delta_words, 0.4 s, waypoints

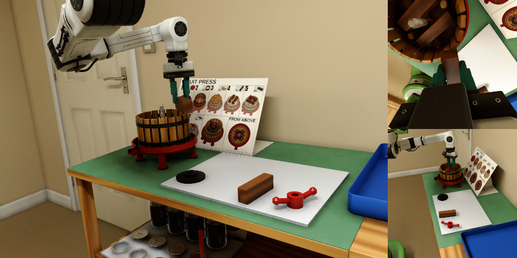R -55 160 1088, 0 100 0, 96 0 27, 29. Base. Camera 391, -2 24 97, 100 7 0

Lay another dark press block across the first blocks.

R left 72 up 19 away 113 ccw 26 close 29 B500500500
